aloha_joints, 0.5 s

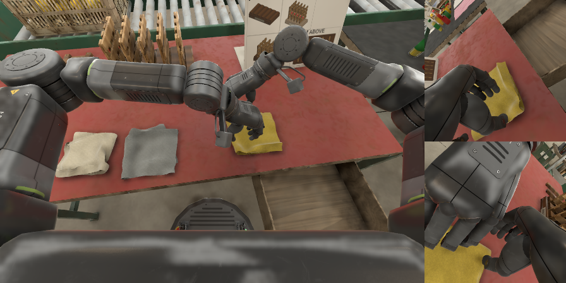R joints 83 41 -79 100 107 -67 -46, 436 -76 888, 0 1 -100, -17 99 1, 40, tips 15 19 124, 21 74 125, 4 75 126, -13 75 121, -27 77 109. L joints 89 20 -90 117 72 -56 20, 338 -90 887, 0 0 -100, -17 98 0, 40, tips 15 -19 124, 21 -74 125, 4 -75 125, -13 -74 122, -27 -77 109. Torso joints 238. Base. Head 0 57. Camera 106 -1 1306, 46 0 -89, 0 -100 0
[1.549, 0.356, -1.564, 2.046, 1.249, -0.980, 0.354, 0.41, 0.015, -0.019, 0.124, 0.021, -0.074, 0.125, 0.004, -0.075, 0.125, -0.013, -0.074, 0.122, -0.027, -0.077, 0.109, 1.450, 0.716, -1.384, 1.753, 1.872, -1.163, -0.798, 0.42, 0.015, 0.019, 0.124, 0.021, 0.074, 0.125, 0.004, 0.075, 0.126, -0.013, 0.075, 0.121, -0.027, 0.077, 0.109, 0.238, 0.000, 0.000, 0.000, 0.001, 1.002]

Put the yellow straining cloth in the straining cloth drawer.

[1.469, 0.361, -1.616, 2.023, 1.155, -0.935, 0.340, 0.42, 0.015, -0.020, 0.124, 0.021, -0.074, 0.125, 0.004, -0.075, 0.125, -0.013, -0.074, 0.122, -0.027, -0.077, 0.109, 1.380, 0.684, -1.407, 1.701, 1.824, -1.122, -0.850, 0.42, 0.015, 0.019, 0.124, 0.021, 0.074, 0.125, 0.004, 0.075, 0.126, -0.013, 0.075, 0.121, -0.027, 0.077, 0.109, 0.238, 0.000, 0.000, 0.001, 0.004, 1.001]
